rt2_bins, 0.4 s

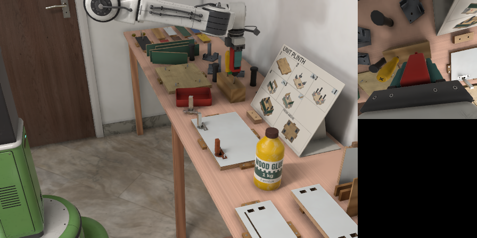R 893 223 159, 1 -1 -100, -6 -100 1, 46. Camera 204 -1327 864, 23 83 -51, 96 -28 -3

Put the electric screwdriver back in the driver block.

0 128 128 117 128 128 128 156
